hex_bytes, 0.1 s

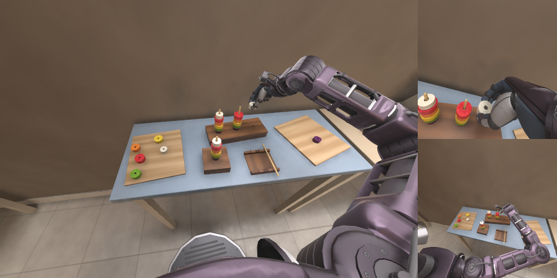R 166 313 442, -37 93 5, 15 0 99, 22, tips 13 21 104, 20 55 106, 5 57 105, -8 35 50, -18 34 45. Base. Camera 1352, 0 76 65, 100 0 0

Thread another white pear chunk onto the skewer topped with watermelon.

88B81583C800800800E9C800800800800800800800800800800800800800800800800800800
